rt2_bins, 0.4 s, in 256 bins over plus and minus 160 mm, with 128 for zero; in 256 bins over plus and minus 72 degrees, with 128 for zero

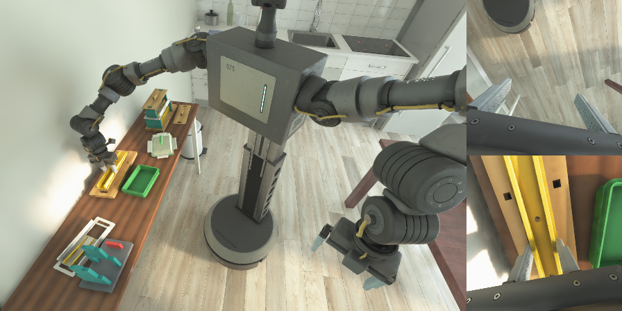R 505 -513 57, 0 0 -100, -60 80 0, 39. L 377 480 433, 0 0 -100, 0 100 0, 110. Base. Camera 671 379 936, -55 -42 -72, -64 76 5

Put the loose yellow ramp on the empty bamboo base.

0 127 127 125 129 127 128 187 128 128 128 128 128 128 0 128 128 128
